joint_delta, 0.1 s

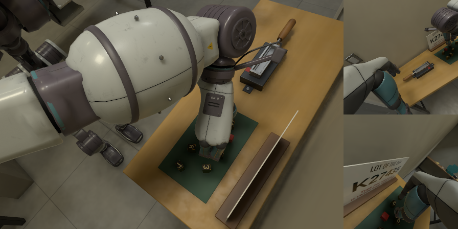R joints 147 1 -110 85 93 -107 145, 744 109 71, 0 -4 -100, 35 -94 4, 16, tips 22 31 153, 23 81 155, 8 54 93. L joints 86 108 -26 120 100 -71 22, 538 527 253, 0 0 -100, -100 0 0, 119, tips 21 14 152, 30 -130 154, 6 -130 154. Torso joints 287. Camera 851 -45 582, -41 26 -87, 76 62 -18

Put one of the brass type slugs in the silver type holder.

R498501500502497502501499t500499500i500501500m500500500
